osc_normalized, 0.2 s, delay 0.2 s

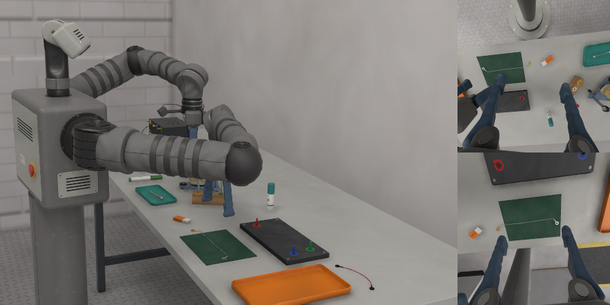R 411 -206 986, 0 0 -100, -6 -100 0, 124. L 414 -37 1080, 0 0 -100, 38 92 0, 124. Camera -436 -1608 1585, 51 82 -26, 85 -53 3

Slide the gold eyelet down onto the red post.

[0.006, -0.002, -0.019, 0.000, 0.000, 0.000, -0.35, -0.037, -0.003, -0.037, 0.000, 0.000, 0.222, -0.35]
